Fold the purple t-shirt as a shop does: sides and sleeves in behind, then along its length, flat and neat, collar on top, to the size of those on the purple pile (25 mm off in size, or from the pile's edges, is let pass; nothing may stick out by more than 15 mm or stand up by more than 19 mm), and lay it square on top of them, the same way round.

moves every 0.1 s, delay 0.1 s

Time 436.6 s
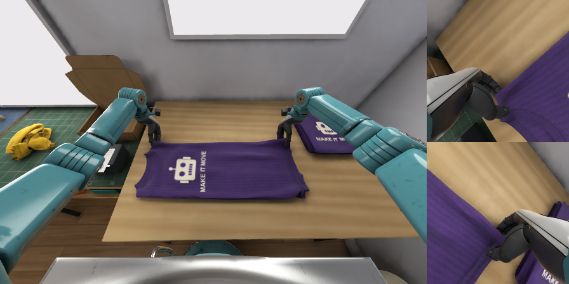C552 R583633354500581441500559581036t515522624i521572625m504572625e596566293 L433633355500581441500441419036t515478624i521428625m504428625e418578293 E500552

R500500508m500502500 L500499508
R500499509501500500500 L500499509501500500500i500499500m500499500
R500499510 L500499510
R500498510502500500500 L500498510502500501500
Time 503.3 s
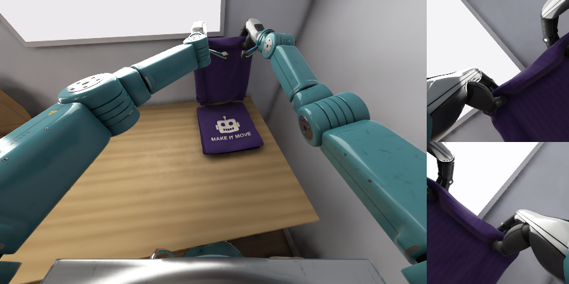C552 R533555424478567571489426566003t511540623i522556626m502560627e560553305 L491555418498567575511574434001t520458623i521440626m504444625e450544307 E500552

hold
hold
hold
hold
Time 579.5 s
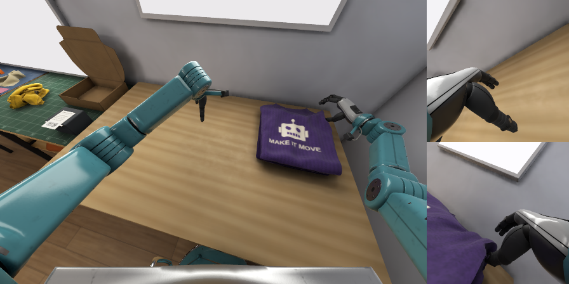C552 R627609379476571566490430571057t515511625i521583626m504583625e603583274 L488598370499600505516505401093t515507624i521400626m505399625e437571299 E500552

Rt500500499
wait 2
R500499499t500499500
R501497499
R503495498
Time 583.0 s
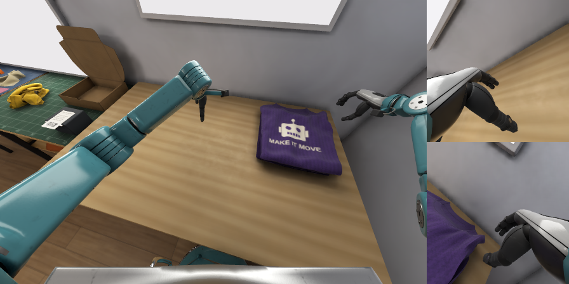C552 R635598366489594531510470595057t515510624i521583626m504583625e617578263 L488598370499600505516505401093t515507624i521400626m505399625e437571299 E500552

R485503501485507500500
R485505501486507501500
R486506502488506501500
R489508502492503501500
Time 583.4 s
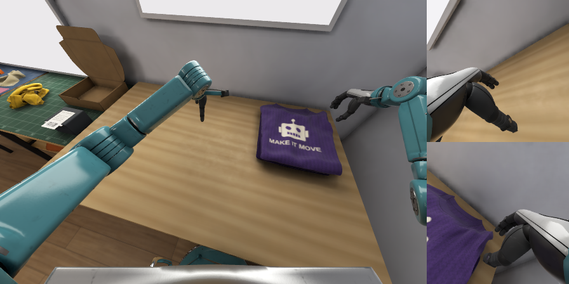C552 R629600366491599512520490598057t515510624i521583626m504583625e615574269 L488598370499600505516505401093t515507624i521400626m505399625e437571299 E500552

R493510502495501500500
R496515501497500500500
R497518501
R498519500499500500500
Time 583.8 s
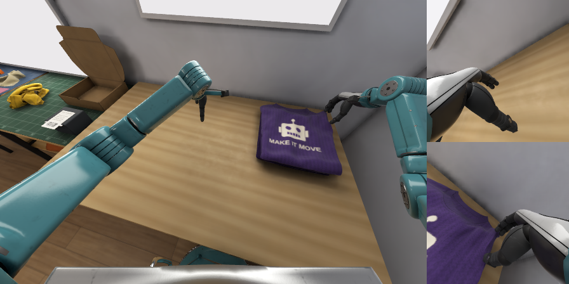C552 R626605366490599505522498598057t515510624i521583626m504583625e613574272 L488598370499600505516505401093t515507624i521400626m505399625e437571299 E500552

R500516500
R500512500
R499508500
hold
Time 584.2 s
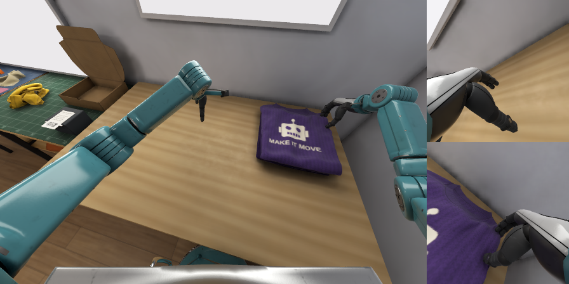C552 R626611366490599504522498598057t515510624i521583626m504583625e611576272 L488598370499600505516505401093t515507624i521400626m505399625e437571299 E500552

R500501500
Rt500500501
hold
Rt500501501
R500501500
R500502500
hold
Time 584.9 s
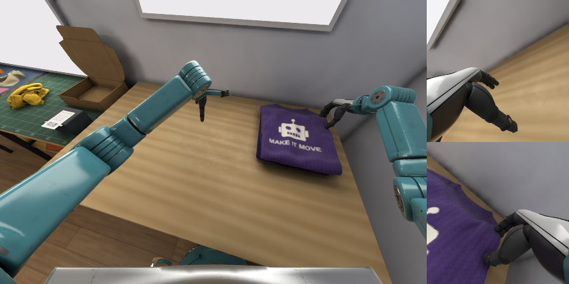C552 R626611366490599504522498598057t515511625i521583626m504583625e611577272 L488598370499600505516505401093t515507624i521400626m505399625e437571299 E500552

hold
Rt500500499
Rt500502500i500498500m500499500
R500501501t500507499i500494499m500496499
R500502501t500508499i500493499
R500502500t500506500m500496500
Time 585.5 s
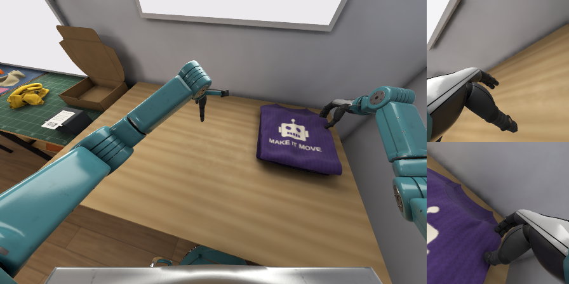C552 R626612367490599504522498598050t515515624i521579625m504580625e611577272 L488598370499600505516505401093t515507624i521400626m505399625e437571299 E500552

Rt500503500i500497500m500497500
Rt500501500
Rm500498501
hold
Rm500498500
R500501500
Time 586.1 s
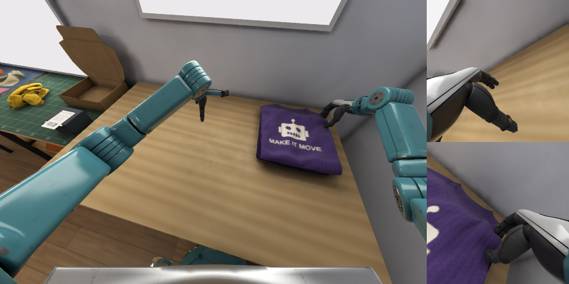C552 R626612366490599504522498598043t515518624i521575625m504576626e611577272 L488598370499600505516505401093t515507624i521400626m505399625e437571299 E500552

R500502500
hold
R500502500
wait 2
Rt499500500
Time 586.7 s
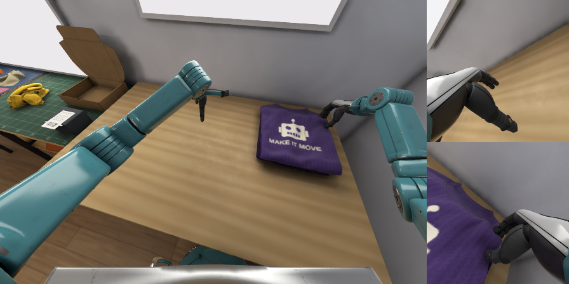C552 R626613366490599504522498598043t515518624i521575625m504575625e611577271 L488598370499600505516505401093t515507624i521400626m505399625e437571299 E500552

hold
R500502501
R500503501
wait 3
R500501500
R500499500t500498500i500502500m500502500
Rt500494501i500507501m500507501
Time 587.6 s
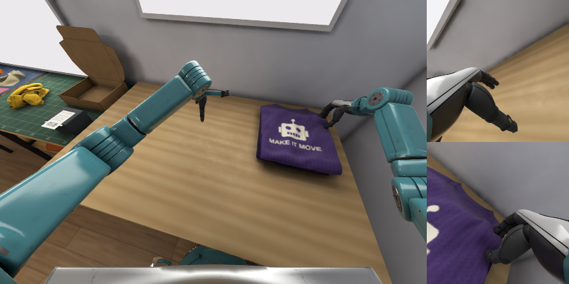C552 R626613367490599504522498598043t515517624i521575625m504575625e611577272 L488598370499600505516505401093t515507624i521400626m505399625e438571299 E500552

R501499500t500491500i500510500m500510500
R500498500t500492500i500508500
R500495500t500498500i501500500m500501500
R501490499500500501500t500494500i500503500m500503500
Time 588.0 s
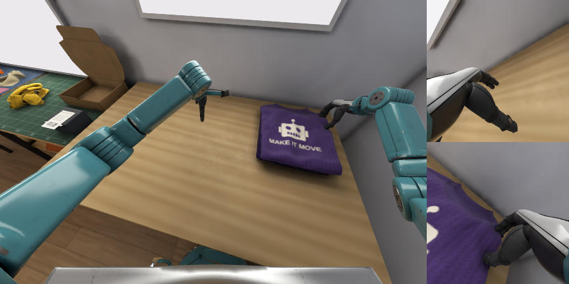C552 R626612366490599504522498598060t515510624i521585625m504584625e611577272 L488598370499600505516505401093t515507624i521400626m505399625e437571299 E500552

R502485497501500503500t501496500i500502500m500502500
R503484495501500504500t500492500i500508500m500508500
R504486492501500505500t500499500i500503500m500503500
R504488489501500506500t500495500i500506500m500507500
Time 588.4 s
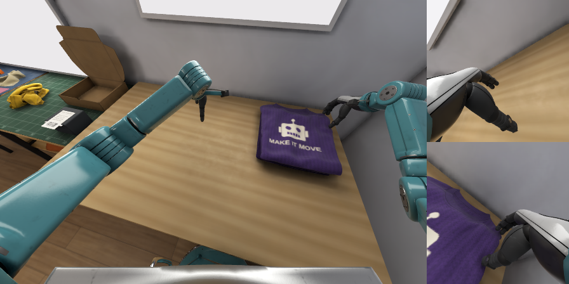C552 R626606365486599505522498598070t515504625i521589625m504589625e613576271 L488598370499600505516505401093t515507624i521400626m505399625e437571299 E500552

R504491486501500506500t500498500i500503500m500503500
R504493483501501506500t500492500i500508500m500508500
R503495481501501506500t500488499i500511500m500511500
R502497484501501505500t500490499m500510500
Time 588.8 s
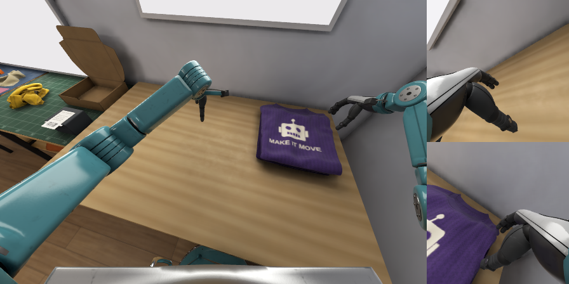C552 R628602359478597507523498597083t515498625i521596626m504596625e616576266 L488598370499600505516505401093t515507624i521400626m505399625e437571299 E500552

R502499489501500504500
R501500495i500501500
hold
hold
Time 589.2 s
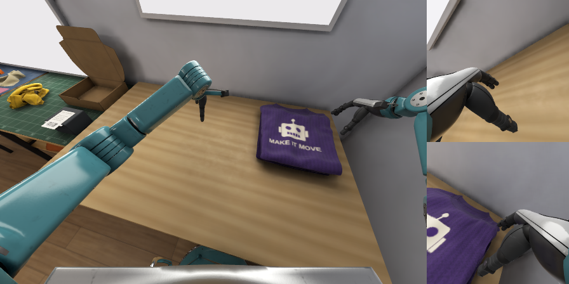C552 R628602355473596508523498597096t515490624i521603625m504603625e618577261 L488598370499600505516505401093t515507624i521400626m505399625e437571299 E500552

R498502500499501498500
R495504499499501496500
R492507499499501493500
R490510500498501491500
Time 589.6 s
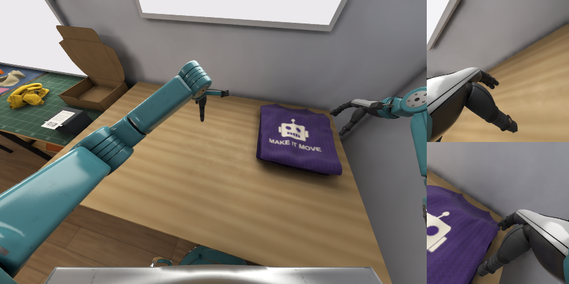C552 R627603354477597507524498597096t515490624i521604625m504603625e618578260 L488598370499600505516505401093t515507624i521400626m505399625e437571299 E500552

R490511501498501492500
R492512501498501493500
R494513501499500495500
R495514501499500496500
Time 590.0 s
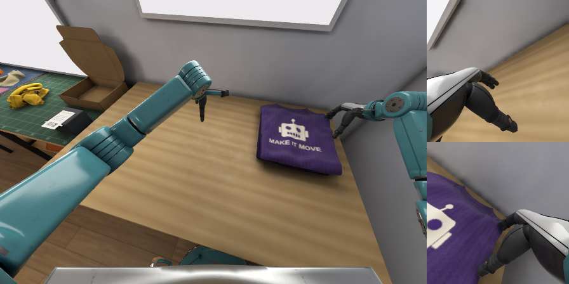C552 R624608355489599505525498597096t515490624i521604625m504603625e617580260 L488598370499600505516505401093t515507624i521400626m505399625e437571299 E500552

R497511500
R499508500
R500504500500500499500
hold
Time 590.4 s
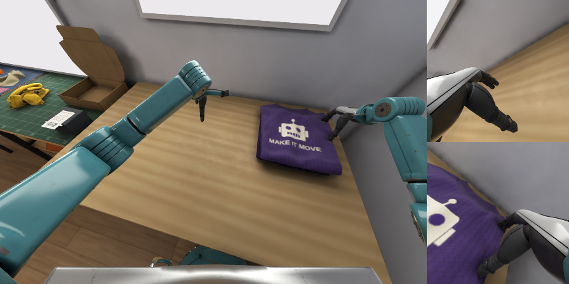C552 R623612355491600504525498597096t515490624i521604625m504603625e616581259 L488598370499600505516505401093t515507624i521400626m505399625e437571299 E500552

hold
hold
R500502500i499499500
hold
R500502500
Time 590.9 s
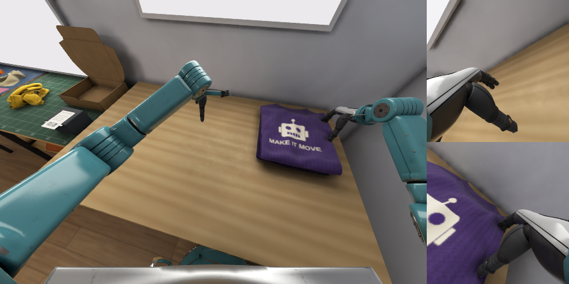C552 R623612355492600504525498597096t515490624i521603625m504603625e616582259 L488598370499600505516505401093t515507624i521400626m505399625e437571299 E500552

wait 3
R500502500t501501500
Ri501500500
R500502500
hold
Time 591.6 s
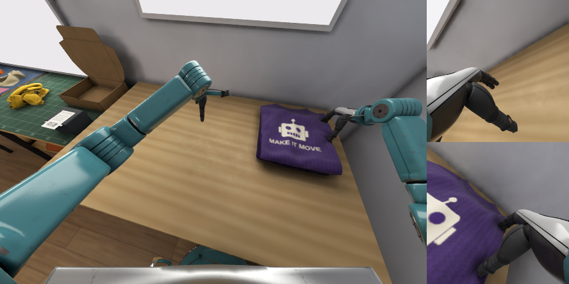C552 R623613355492600504525498597096t516490624i521604625m504603625e616582259 L488598370499600505516505401093t515507624i521400626m505399625e437571299 E500552

hold
Ri500499500
R500502500t500501499i500498500
Rt500503500i499497501
R500502500t500504500i499496501
R500502500t500504501i499494502
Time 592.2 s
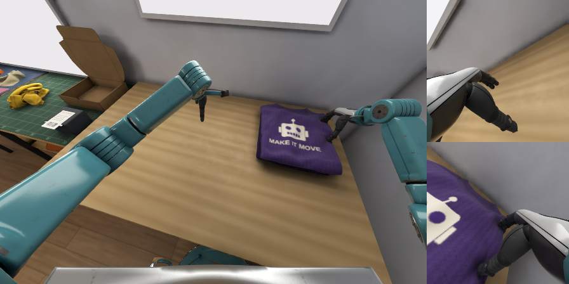C552 R623613355492600504525498597096t516491623i521603625m504603625e616582259 L488598370499600505516505401093t515507624i521400626m505399625e437571299 E500552

Rt500504501i500493502
Ri500493502
hold
Rt500502500i500494501
hold
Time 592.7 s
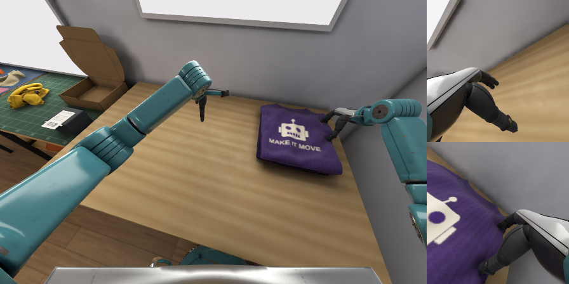C552 R623613355492600505525498597092t515494623i521598626m504603625e616582259 L488598370499600505516505401093t515507624i521400626m505399625e438571299 E500552

hold
Ri500495501
hold
hold
Ri499495501
Ri499494501
hold
hold
Ri500495501
hold
Rt501501500
hold
hold
Rt500501501
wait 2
Rt501500500
hold
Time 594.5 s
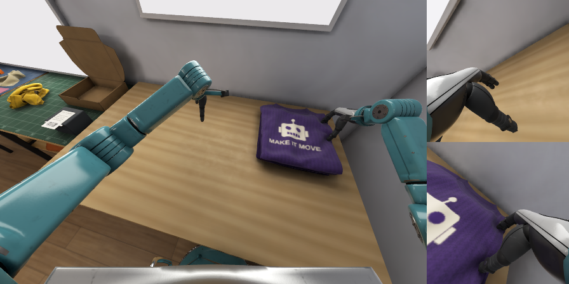C552 R623613355492600505525497597090t516494624i521595627m504603625e616582259 L488598370499600505516505401093t515507624i521400626m505399625e438571299 E500552

hold
Ri501496501
hold
hold
Ri500497500
hold
Rt500501500i500498500
hold
hold
Ri500497501
Ri499496501
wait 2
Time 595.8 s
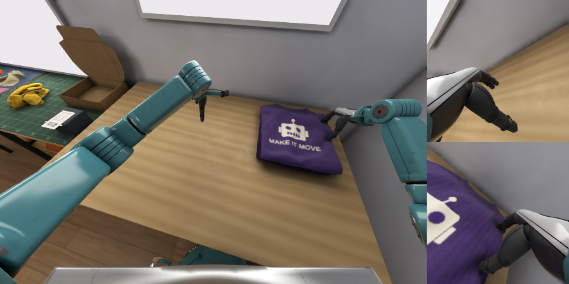C552 R623613355492600505525497597090t516495624i520596627m504603625e616582259 L488598370499600505516505401093t515507624i521400626m505399625e438571299 E500552

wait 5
Ri500497501
hold
hold
Ri501498500
Ri501499500
R500502500i501500500 L501499500
